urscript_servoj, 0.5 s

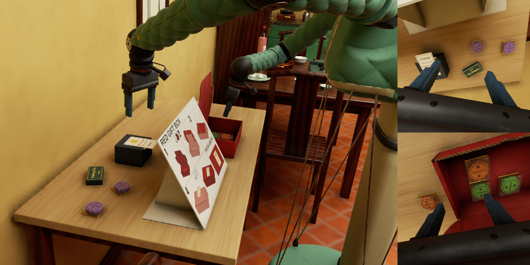R joints 35 47 -70 127 36 -89 73, 535 -139 125, 21 0 -98, 1 100 0, 72. L joints 103 60 -124 105 91 -62 17, 745 392 285, 5 -7 -100, 44 90 -4, 81. Torso joints 877. Base. Camera 340 1454 696, 18 -90 -39, -97 -22 6
servoj([0.6129, 0.8117, -1.2201, 2.2248, 0.6338, -1.5584, 1.2748]) # right
rq_move(88) # right
servoj([1.8061, 1.0409, -2.1643, 1.8408, 1.5919, -1.0791, 0.3038]) # left
rq_move(67) # left
set_torso([0.877])
set_base([0.000, 0.000, 0.0000])

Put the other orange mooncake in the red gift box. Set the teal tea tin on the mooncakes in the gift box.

servoj([0.5964, 0.9783, -1.1817, 2.1597, 0.7044, -1.3847, 1.1611]) # right
servoj([1.6190, 0.9188, -2.1262, 1.5579, 1.6765, -0.9068, -0.2466]) # left
set_base([0.000, 0.000, 0.0003])
